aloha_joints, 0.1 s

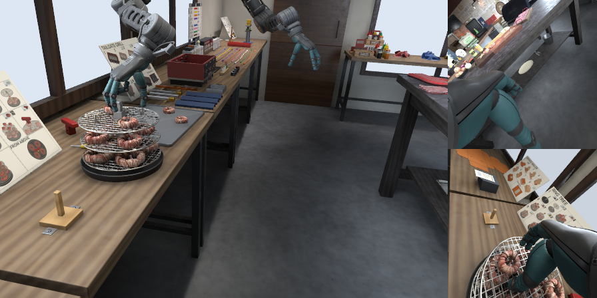R joints 1 52 14 64 12 -85 90, 339 -796 1076, 0 0 -100, -42 -91 0, 68, tips 15 5 125, 23 88 126, 7 88 126, -10 40 64. L joints 33 18 -53 94 8 -78 53, 562 44 1103, 0 0 -100, -100 0 0, 96, tips 15 12 123, 21 -106 124, 4 -106 125, -13 -107 122. Torso joints 638. Base. Camera 1032 -1449 1368, -45 79 -42, 86 52 5
[0.583, 0.316, -0.924, 1.645, 0.141, -1.355, 0.925, 1.00, 0.015, 0.012, 0.123, 0.021, -0.106, 0.124, 0.004, -0.106, 0.125, -0.013, -0.107, 0.122, 0.022, 0.907, 0.244, 1.123, 0.218, -1.476, 1.562, 0.71, 0.015, 0.005, 0.125, 0.023, 0.088, 0.126, 0.007, 0.088, 0.126, -0.010, 0.040, 0.064, 0.638, 0.000, 0.000, 0.000]

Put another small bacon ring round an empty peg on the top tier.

[0.583, 0.317, -0.924, 1.647, 0.141, -1.357, 0.924, 1.00, 0.015, 0.012, 0.123, 0.021, -0.106, 0.124, 0.004, -0.106, 0.125, -0.013, -0.107, 0.122, -0.153, 0.883, 0.352, 1.395, 0.243, -1.613, 1.599, 0.71, 0.015, 0.005, 0.125, 0.023, 0.088, 0.126, 0.007, 0.087, 0.126, -0.010, 0.040, 0.066, 0.637, 0.000, 0.000, 0.000]
